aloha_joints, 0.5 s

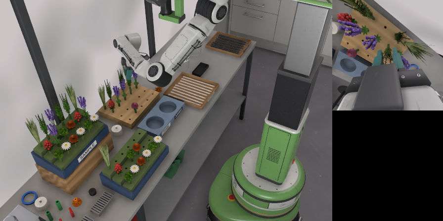R joints -72 51 92 100 -38 -91 -73, 770 113 927, 16 16 -97, 72 -70 0, 29. Torso joints 592. Base. Camera -285 1319 2192, 40 -59 -70, -85 -52 -5
[-1.249, 0.886, 1.610, 1.744, -0.668, -1.582, -1.269, 0.30, 0.592, 0.000, 0.000, 0.000]

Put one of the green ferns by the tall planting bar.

[-1.352, 0.988, 1.522, 1.978, -0.810, -1.774, -1.312, 0.28, 0.592, 0.000, 0.000, 0.000]
